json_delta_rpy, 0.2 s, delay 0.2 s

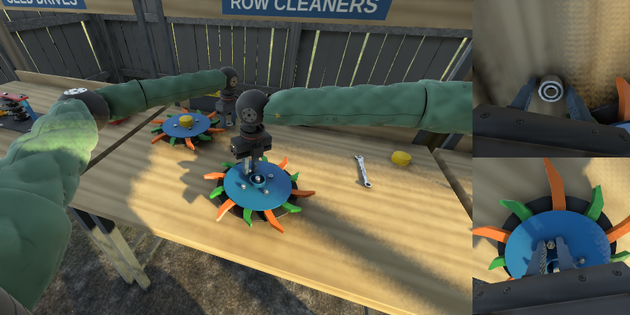R 633 147 67, 0 0 -100, 68 -73 0, 19. L 948 331 17, 0 0 -100, -92 38 0, 54. Base. Camera 147 31 518, 74 24 -63, 31 -95 0

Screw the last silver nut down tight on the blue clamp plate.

{"right": {"position": {"x": 0.4, "y": -0.3, "z": 0.4}, "grip": 0.00}}
